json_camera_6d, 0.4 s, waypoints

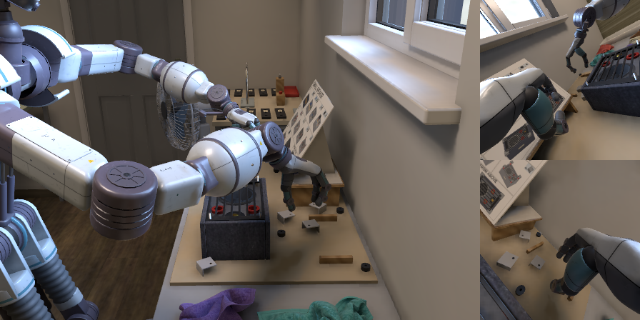R 184 120 1309, 11 92 39, 93 -23 28, 58, tips 21 19 153, 33 97 155, 9 97 155. L 51 -34 1607, 32 95 3, -62 18 77, 15, tips 24 -34 133, 26 -83 135, 9 -55 92. Base. Camera 1588, -3 -93 -37
{"right": {"position": [0.184, 0.120, 1.309], "rotation": [-0.342, -0.332, 0.879, 0.934, -0.225, 0.278], "gripper": 0.058, "thumb": [0.021, 0.019, 0.153], "index": [0.033, 0.097, 0.155], "middle": [0.009, 0.097, 0.155]}, "left": {"position": [0.051, -0.034, 1.607], "rotation": [-0.718, 0.270, -0.642, -0.616, 0.184, 0.766], "gripper": 0.015, "thumb": [0.024, -0.034, 0.133], "index": [0.026, -0.083, 0.135], "middle": [0.009, -0.055, 0.092]}, "base": [0.000, 0.000, 0.000]}

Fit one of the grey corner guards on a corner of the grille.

{"right": {"position": [0.219, 0.133, 1.382], "rotation": [-0.246, -0.341, 0.907, 0.969, -0.110, 0.222], "gripper": 0.058, "thumb": [0.021, 0.019, 0.153], "index": [0.033, 0.097, 0.155], "middle": [0.009, 0.098, 0.155]}, "left": {"position": [0.059, -0.048, 1.637], "rotation": [-0.759, 0.259, -0.598, -0.560, 0.209, 0.801], "gripper": 0.014, "thumb": [0.024, -0.034, 0.133], "index": [0.025, -0.083, 0.135], "middle": [0.009, -0.054, 0.092]}, "base": [0.000, 0.000, 0.000]}
